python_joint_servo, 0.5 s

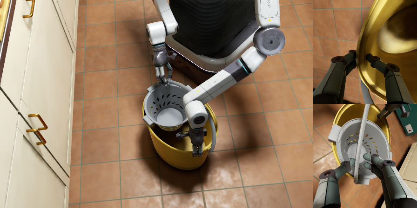R joints 32 8 -60 92 6 -46 42, 531 142 369, 34 56 -75, 85 15 50, 18, tips 0 -31 145, 12 4 146, -12 4 146. L joints 51 38 -54 68 32 -58 82, 662 438 267, 15 18 -97, -63 -74 -24, 3, tips 0 11 145, 12 -9 146, -12 -11 147. Torso joints 23. Camera 1177 786 1645, -35 -40 -85, -69 72 -5
right.servo_j([0.558, 0.133, -1.047, 1.611, 0.101, -0.801, 0.736])
right.gripper.move(0.018)
right.move_thumb(0.000, -0.031, 0.145)
right.move_index(0.012, 0.004, 0.146)
right.move_middle(-0.012, 0.004, 0.146)
left.servo_j([0.894, 0.669, -0.936, 1.196, 0.557, -1.016, 1.424])
left.gripper.move(0.003)
left.move_thumb(0.000, 0.011, 0.145)
left.move_index(0.012, -0.009, 0.146)
left.move_middle(-0.012, -0.011, 0.147)
torso.move(0.023)

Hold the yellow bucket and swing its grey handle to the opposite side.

right.gripper.move(0.013)
right.move_thumb(0.000, -0.029, 0.145)
right.move_index(0.012, 0.002, 0.146)
right.move_middle(-0.012, 0.002, 0.147)
left.servo_j([0.892, 0.671, -0.936, 1.203, 0.553, -1.019, 1.430])
left.gripper.move(0.011)
left.move_thumb(0.000, 0.015, 0.145)
left.move_index(0.012, -0.013, 0.146)
left.move_middle(-0.012, -0.015, 0.147)
